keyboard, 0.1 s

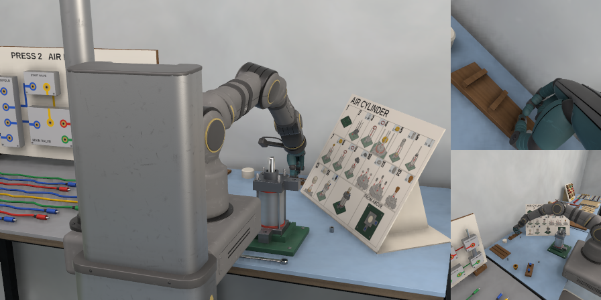R 188 601 1800, 0 100 0, 41 0 91, 4, tips 15 26 90, 16 49 92, 5 37 55. Base. Camera 1414, -1 27 96, 100 2 0

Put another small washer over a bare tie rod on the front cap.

> r4 x4 index 0 -1 -1
